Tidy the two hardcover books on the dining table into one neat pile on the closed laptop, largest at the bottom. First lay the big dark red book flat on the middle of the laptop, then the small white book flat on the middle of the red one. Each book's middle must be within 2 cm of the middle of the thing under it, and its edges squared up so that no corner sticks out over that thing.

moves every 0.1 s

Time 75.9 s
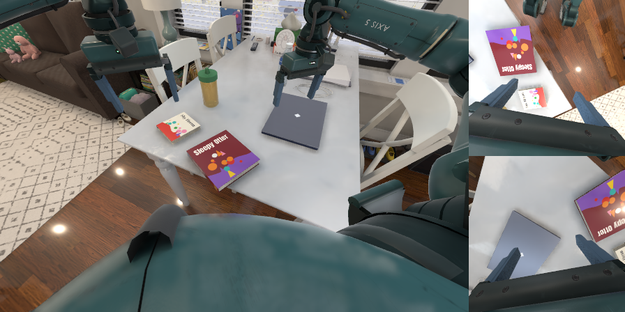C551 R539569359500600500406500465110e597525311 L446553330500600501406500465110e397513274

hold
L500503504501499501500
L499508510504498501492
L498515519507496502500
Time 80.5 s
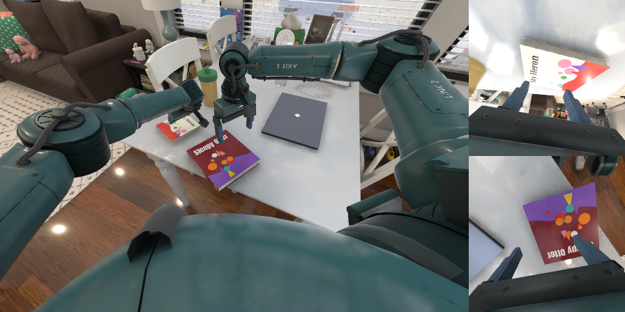C551 R493592343501600500420500440103e566531327 L438602383454575549427500431068e434542290

R477528492500496501500
R487525496501497501500
R495517498
R499510499500500500500
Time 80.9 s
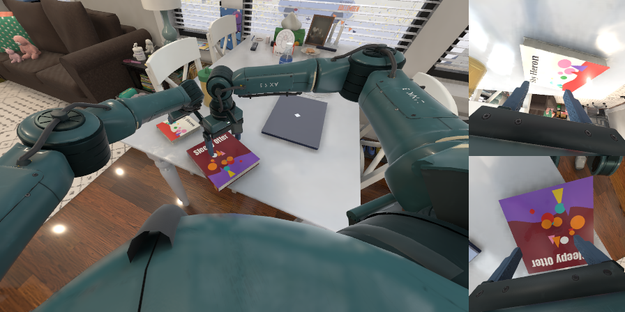C551 R486602341500600500423500436103e560536329 L438602383454575549427500431068e434542290

hold
hold
R501501501
R500506500
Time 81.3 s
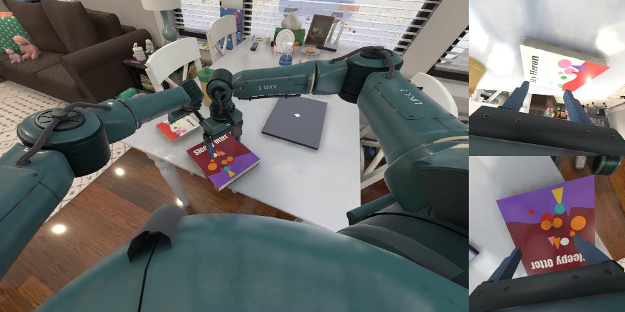C551 R486603341500600500423500436103e560536329 L438602383454575549427500431068e434542290

R499513500 L500501500
R499516500 L499506499
R500516500 L498512499
R500513499 L498514499
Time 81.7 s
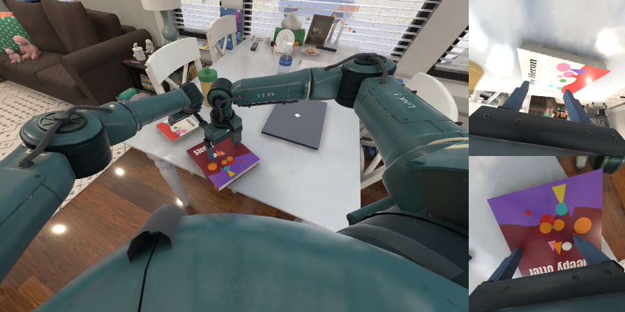C551 R486609341500600500423500436103e559539329 L438605383454575548427500431068e434544289

R500512499 L500514500
R502513496500498500500 L500513501
R506513492500494500500 L500510500
R512513483499488499500 L499507495500497500500
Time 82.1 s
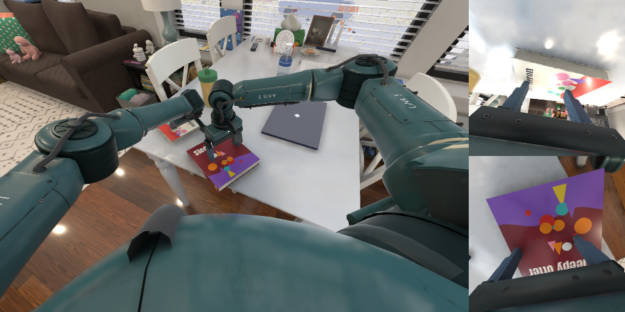C551 R486609341499600501425500434103e560539329 L438609383454574549427500431068e435547290

R518513477498484498500e515500497 L498507488499493500500
R520513477499482499500 L497507478499488499500
R521513475499481498500 L495507469499483499500
R522513474499481498500 L495507465499481499500
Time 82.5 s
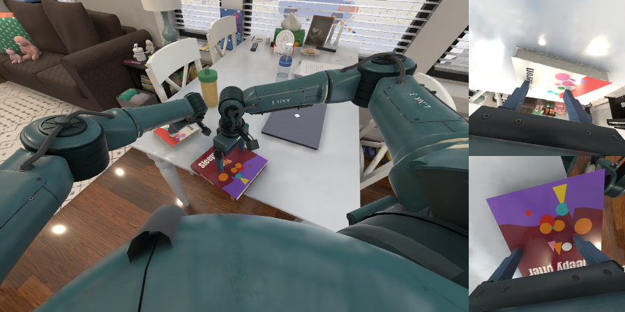C551 R493609332498600501442500418102e567538328 L436609375446573541439500420068e431545290

R521513475499482498500 L496506465499480499500
R518513480499486497500 L496506464499480499500
R513512486499490497500 L495506465499480498500
R510507491 L495506465499480498500
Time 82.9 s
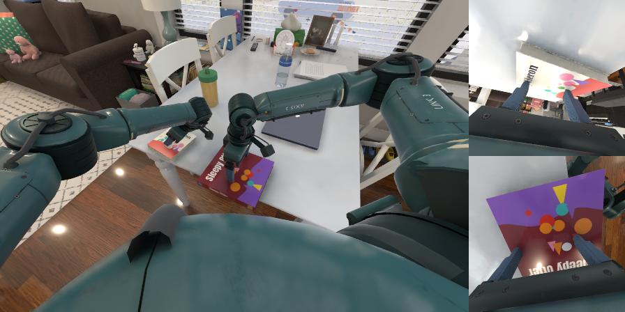C551 R498609325498600500458500409102e573538326 L434609360437573525464501407068e427543289

R506500494500497497500 L495506466499481499500
R500491493505498496500 L497505473499485499500
R495484489512499494503 L497504481499490499500
R492485486515500493503 L498499489499494499500
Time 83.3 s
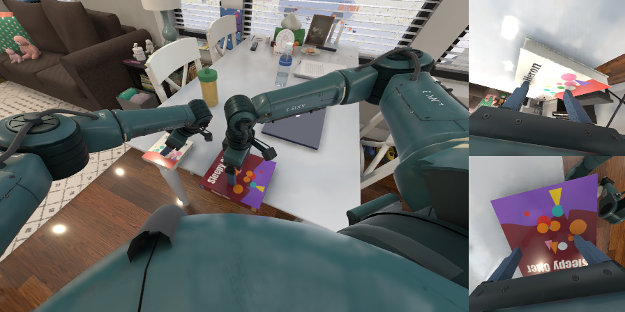C551 R498605321504600508460509409106e569535327 L433609349433573511485501401068e424543288

R491490485516501493500 L498490494499498498500
R492492484516501493500 L495475495499500497500
R491492483516501493500 L489466491499500495500
R491492484516501492500e449490503 L478470482499499491500
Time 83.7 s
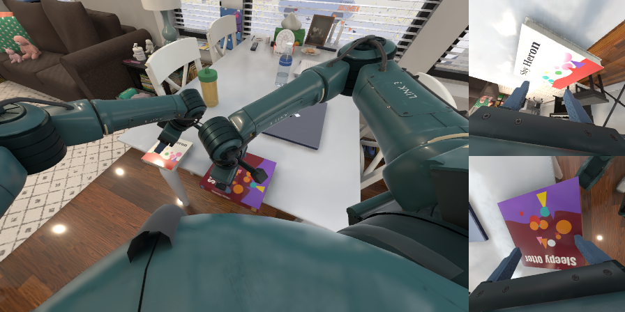C551 R495601313514594532462535415106e552532330 L430600345436577509486500401068e417537287

R491492484516500492500e444487498 L469478473498499486500
R492496484515500493500e444485493 L463484467498500484500
R493501486515501493500e444486489 L462486466498500483500
R494509489516501492500e442494484 L462486466497500483500
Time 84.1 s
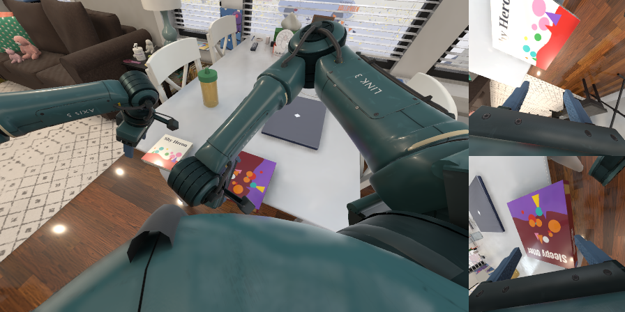C551 R491600307524581554466559427106e527526327 L416592332456589507487501401068e390531273

R496516491515500492500e445500480 L462486466497500483500
R498516494512500494500e456501480 L462486465497500483500
R498513496508500496500e468498483 L462486465497500483500
R499507498e484499490 L463486466497500483500
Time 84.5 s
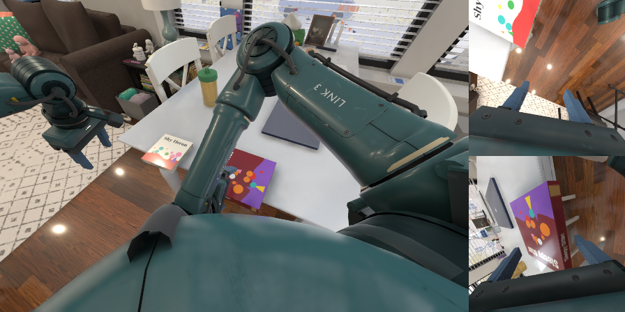C551 R490606304532566568473575440106e507525318 L399585317480598503486501401068e372529250

R500502499501500500500e495498497 L465486469497500484500
L473489476498499488500
L482493484498499492500
L491497492
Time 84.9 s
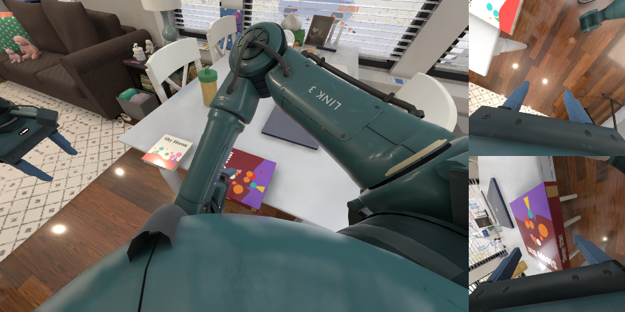C551 R490606304532565569473576441106e506525317 L387581306499600501487501401068e365530234

L497500497499500499500
hold
hold
R502500505
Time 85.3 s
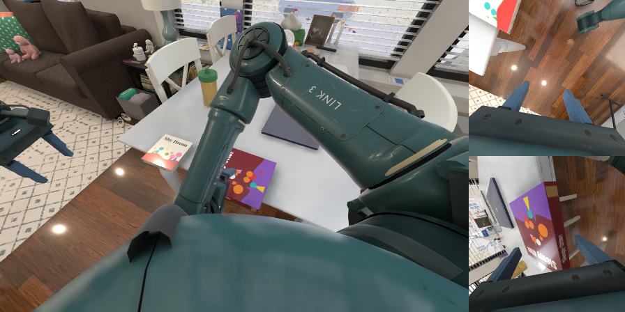C551 R490606304532566569473575440106e506525317 L386580305500600500487500401068e365530233

R506501510
R509509515
R510517520
R510521522
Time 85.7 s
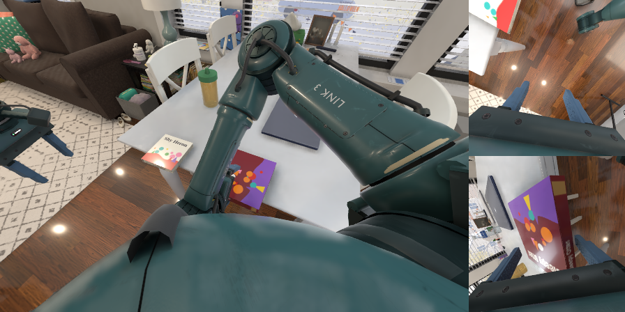C551 R494610310532566569473575440106e510525320 L386581305500600500487500401068e365530233

R509518519
R505508510
R500497501500500500487
R498489497
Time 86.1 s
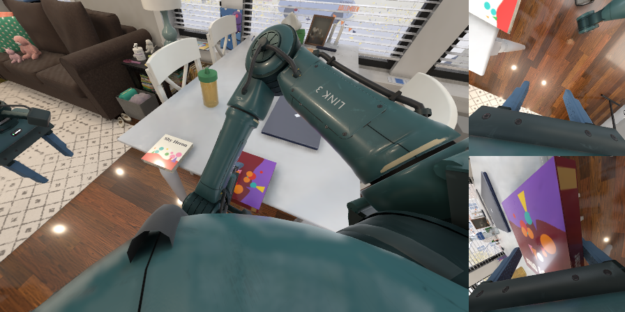C551 R496614315532566569473575440100e513526321 L386581305500600500487500401068e365530233

R498485496500500500478
R499482498
R500479499500500500481
R501476502
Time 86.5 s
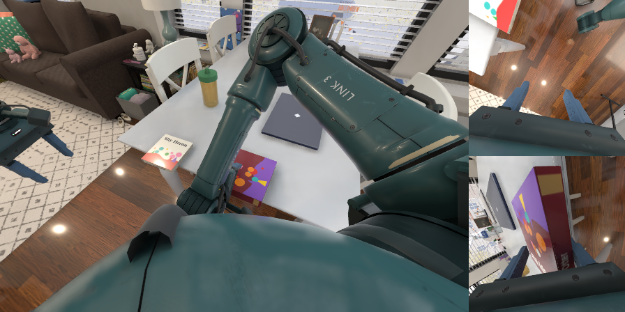C551 R495606314532565569473576441070e514521321 L386581305500600500487500401068e365530233

R502474505500500500481
R504472508
R506471511500500500481
R505476512
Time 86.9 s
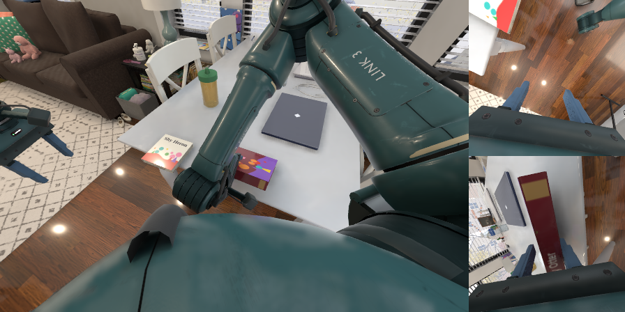C551 R497594318532565569473576441042e521511322 L386581305500600500487500401068e365530233

R504483510
R502492506 L500500500
R501497502
R500499500500500500500
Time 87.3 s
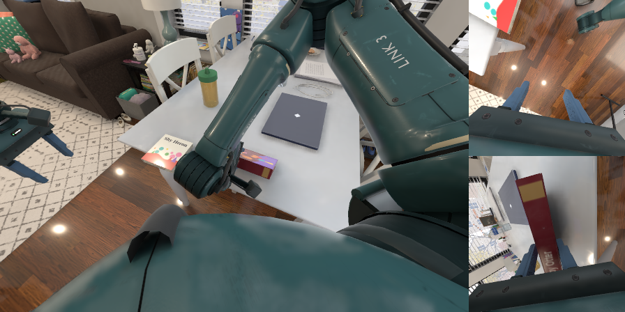C551 R498590320532566569473575440038e526507322 L386581305500600500487500401068e365530233

R500500500500500500462
hold
hold
hold
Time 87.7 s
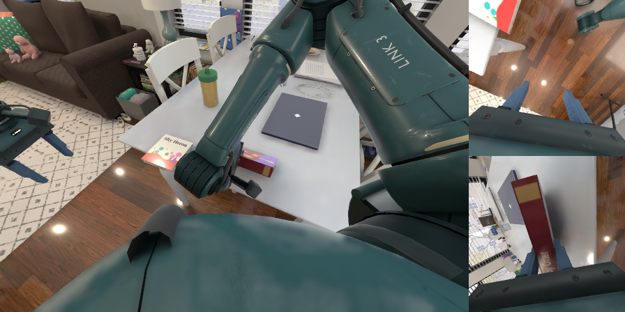C551 R498590320531566568473575440028e526507322 L386581305500600500487500401068e365530233

R501497500
R503492503
R506485507
R513477516
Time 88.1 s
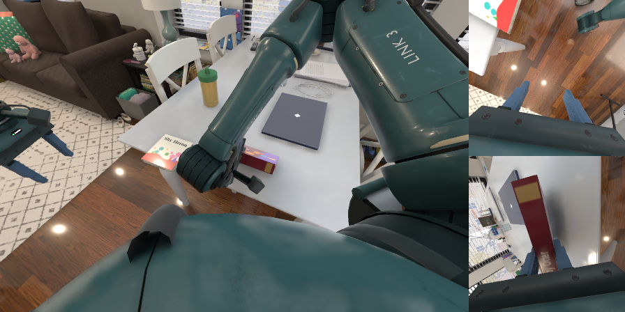C551 R500587322531567568472575439028e529505322 L386581305500600500487500401068e365530233

R520472523502500499500
R526477531
R529486536503500499500
R531493538
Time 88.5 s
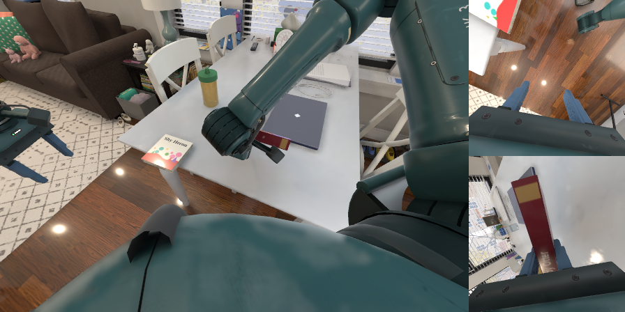C551 R510579335531566569473575440028e549498321 L386581305500600500487500401068e365530233

R531496539e548508498
R532497540e553522499
R533499539502501498500e552528498
R534498539e547527493
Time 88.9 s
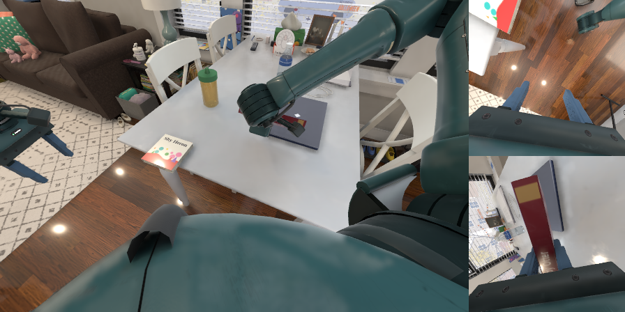C551 R524578353531565569473576441028e573505320 L386580305500600500487500401068e365530233

R533498539502501499500e539518489
R533497539e534517488
R534497539e532518487
R535498538502501499500
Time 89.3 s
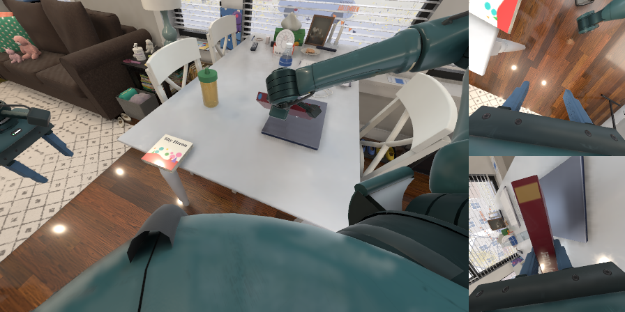C551 R539579370532565569473576441028e589514314 L386581305500600500487500401068e365530233

R534497538
R533496538
R534497538
R533499536502500499500
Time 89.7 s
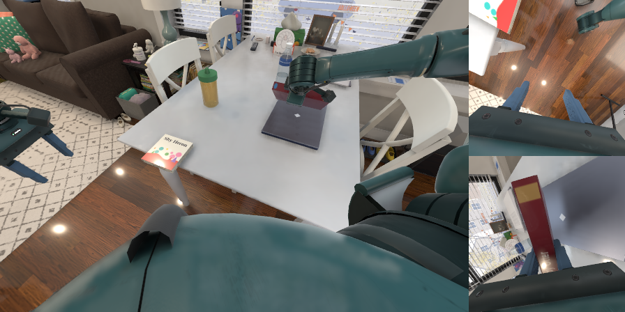C551 R554578387532565569473576441028e597518310 L386580305500600500487500401068e365530233

R530501532503500498500
R519504520
R507506509
R500503503
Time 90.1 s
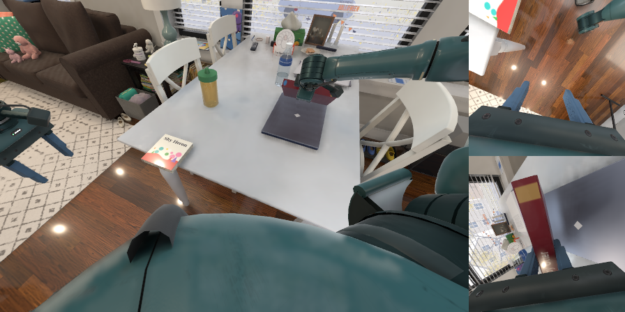C551 R563581396533563570474577442028e598520309 L386580305500600500487500401068e365530233

hold
hold
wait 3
R499497500
hold
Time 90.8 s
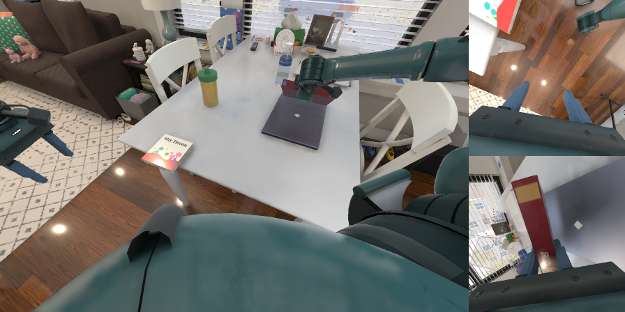C551 R563582396533563570474578443028e597520310 L386580305500600500487500401068e365530233

R499497500
hold
hold
R498503499
R496508498501500499508
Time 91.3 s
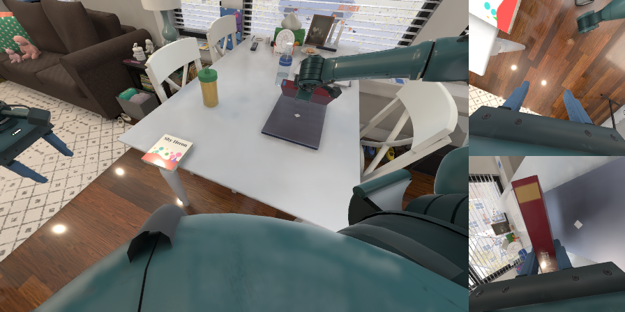C551 R563582396533563570474578443028e597520310 L386580305500600500487500401068e365530233

R495510497
R496509498500499500522
R497508497
R498507496501500500525
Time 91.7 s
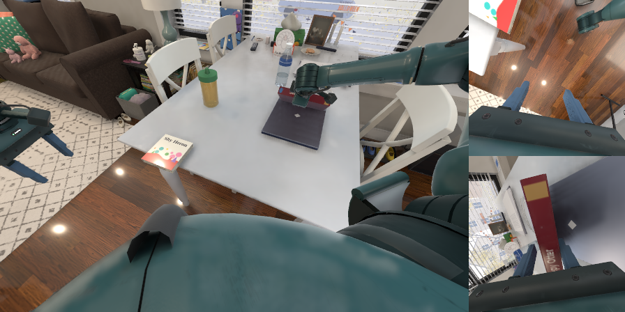C551 R561587396532563570474577442047e596521312 L386580305500600500487500401068e365530233

R498509495
R498510495
R498511495
R498512496
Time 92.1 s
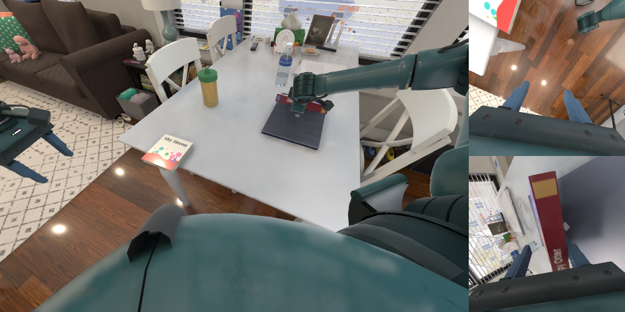C551 R560591393532563571474578443063e595523312 L386580305500600500487500401068e365530233

R497518494
R496523492e493504506
R496521490500500500503
R495515489
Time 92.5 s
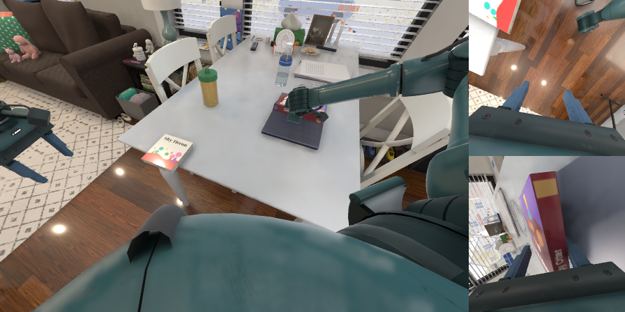C551 R558600390532563571474578443067e593525314 L386580305500600500487500401068e365530233

R494508487
R493501485499500500500e502504499
R493497484e508507495
R493495483500500500504
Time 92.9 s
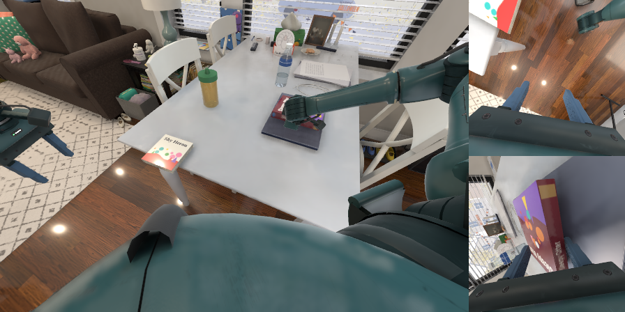C551 R556602384532563571474578443067e594528314 L386581305500600500487500401068e365530233

R493482484
R493470487500500500503
R495469490
R497475493
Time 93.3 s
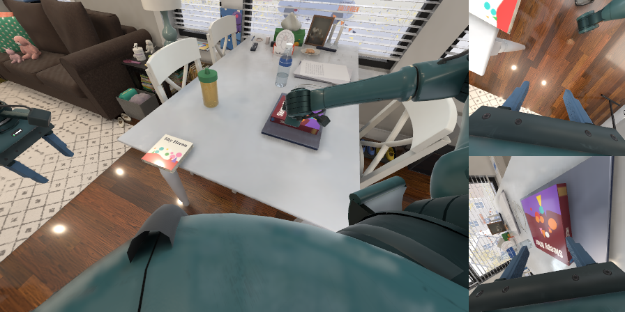C551 R553591378532563571474578443074e598525311 L386581305500600500487500401068e365530233

R499486496
R500495499
hold
hold
hold
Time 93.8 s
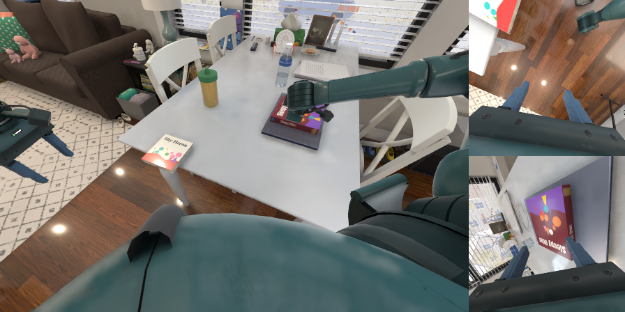C551 R553588377532563571474578443074e599524310 L386581305500600500487500401068e365530233

hold
R500501500
hold
R501501501
hold
